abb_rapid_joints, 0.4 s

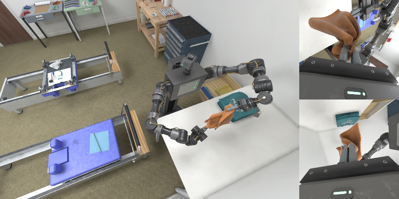R joints 91 41 -83 94 -35 48 69, 532 -72 1093, -24 92 -32, -97 -25 -1, 3. L joints 136 24 -116 80 -36 74 -17, 509 80 1261, -27 -62 -74, -30 -67 68, 11. Torso joints 673. Base. Camera 705 -607 2081, -51 18 -84, 36 93 -2
T_ROB_R: MoveAbsJ [90.8,40.6,-83.1,93.9,-34.9,48.1,69.2], vmax, fine, tool0;
T_ROB_R: g_MoveTo 3.2;
T_ROB_L: MoveAbsJ [136.4,24.5,-116.1,80.5,-36.3,73.7,-16.7], vmax, fine, tool0;
T_ROB_L: g_MoveTo 11.3;
Set_torso [673.2];
Set_base [0.0,0.0,0.0];

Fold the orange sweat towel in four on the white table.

T_ROB_R: MoveAbsJ [101.0,42.7,-83.7,100.0,-42.4,38.2,71.6], vmax, fine, tool0;
T_ROB_R: g_MoveTo 4.4;
T_ROB_L: MoveAbsJ [137.0,26.9,-116.3,84.0,-38.1,69.8,-14.9], vmax, fine, tool0;
T_ROB_L: g_MoveTo 7.0;
